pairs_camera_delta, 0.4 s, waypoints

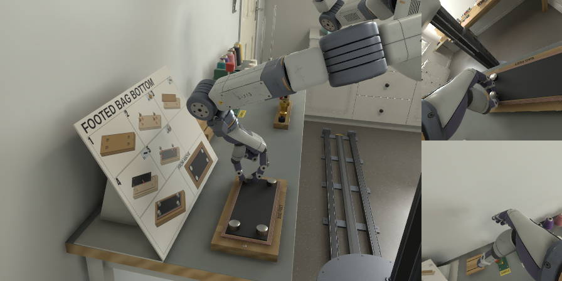R 117 -548 1282, -54 78 -32, -71 -22 67, 96, tips 15 -12 123, 21 106 124, 4 106 125, -13 107 122, -28 104 102. L 92 87 917, -1 90 44, -99 4 -11, 15, tips 15 -32 124, 24 -62 125, 6 -62 126, -10 -43 56, -22 -42 51. Base. Camera 515, 2 -90 -43

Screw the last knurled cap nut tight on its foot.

R: position x=+0 y=+0 z=+0 rotation rx=+0.0 ry=-0.1 rz=+0.0 | L: position x=-2 y=-1 z=+0 rotation rx=-1.0 ry=+20.8 rz=+10.0 grip=-15 thumb thumb_x=-2 thumb_y=-6 thumb_z=-2 index index_x=+0 index_y=+2 index_z=-1 middle middle_x=+0 middle_y=+5 middle_z=-2 ring ring_x=+0 ring_y=+0 ring_z=+0 little little_x=+1 little_y=+1 little_z=+1 | base forward=+0 left=+0 turn_left=+0.0
